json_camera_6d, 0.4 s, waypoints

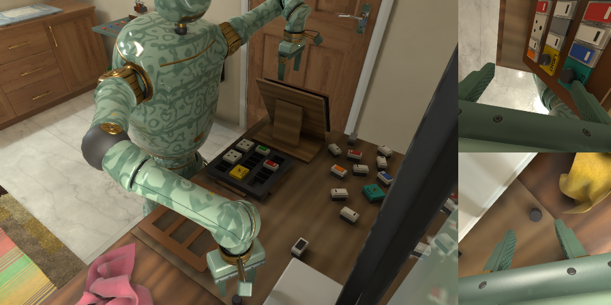R 17 294 681, 3 80 60, -92 26 -29, 57. L 218 -291 1117, 1 77 64, -59 52 -62, 110. Base. Camera 740, -1 -77 -64
{"right": {"position": [0.017, 0.294, 0.681], "rotation": [0.389, 0.546, -0.742, -0.921, 0.259, -0.293], "gripper": 0.057}, "left": {"position": [0.218, -0.291, 1.117], "rotation": [0.804, 0.374, -0.462, -0.595, 0.516, -0.617], "gripper": 0.110}, "base": [0.000, 0.000, 0.000]}

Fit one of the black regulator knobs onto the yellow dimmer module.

{"right": {"position": [0.018, 0.338, 0.707], "rotation": [0.395, 0.580, -0.713, -0.919, 0.258, -0.299], "gripper": 0.057}, "left": {"position": [0.218, -0.291, 1.117], "rotation": [0.804, 0.374, -0.462, -0.595, 0.516, -0.617], "gripper": 0.110}, "base": [0.000, 0.000, 0.000]}
